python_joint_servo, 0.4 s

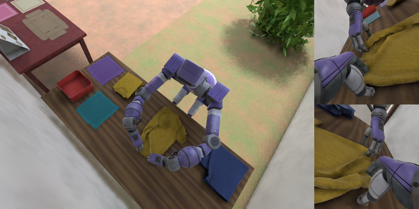R joints 105 12 -41 62 68 -82 -35, 663 -16 18, 0 0 -100, 37 93 1, 65, tips 15 7 125, 21 87 126, 4 87 125, -13 87 122. L joints 119 35 -74 63 104 -69 -46, 664 151 17, 1 0 -100, -38 93 0, 47, tips 15 -16 124, 21 -78 125, 4 -78 125, -12 -79 122. Torso joints 249. Base. Camera 817 210 1196, -36 -26 -89, -67 74 6
right.servo_j([1.824, 0.210, -0.716, 1.076, 1.192, -1.437, -0.607])
right.gripper.move(0.065)
right.move_thumb(0.015, 0.007, 0.125)
right.move_index(0.021, 0.087, 0.126)
right.move_middle(0.004, 0.087, 0.125)
right.move_ring(-0.013, 0.087, 0.122)
left.servo_j([2.072, 0.620, -1.297, 1.094, 1.820, -1.204, -0.797])
left.gripper.move(0.047)
left.move_thumb(0.015, -0.016, 0.124)
left.move_index(0.021, -0.078, 0.125)
left.move_middle(0.004, -0.078, 0.125)
left.move_ring(-0.012, -0.079, 0.122)
torso.move(0.249)
base.move(0.000, 0.000, 0.000)

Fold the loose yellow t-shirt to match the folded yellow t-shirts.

right.servo_j([1.823, 0.205, -0.717, 1.058, 1.192, -1.433, -0.618])
right.move_thumb(0.015, 0.008, 0.125)
right.move_index(0.021, 0.086, 0.126)
right.move_middle(0.003, 0.086, 0.126)
right.move_ring(-0.013, 0.088, 0.122)
left.servo_j([2.064, 0.616, -1.297, 1.088, 1.817, -1.199, -0.802])
left.gripper.move(0.048)
left.move_middle(0.004, -0.079, 0.126)
